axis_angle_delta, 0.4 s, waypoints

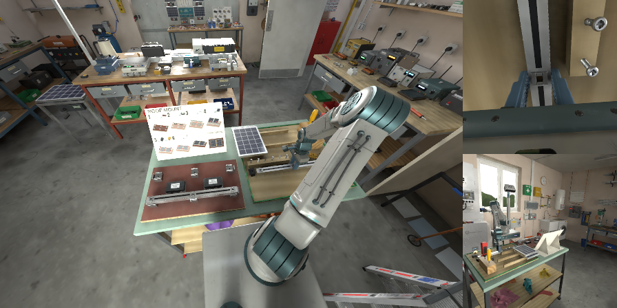R 453 -295 37, -2 0 -100, 100 0 -2, 30. Base. Camera 0 137 737, 64 -11 -76, -17 -99 0

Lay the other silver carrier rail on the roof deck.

position: 0.0 1.0 3.8; gripper: 2.0
base: 0.0 0.0 0.0
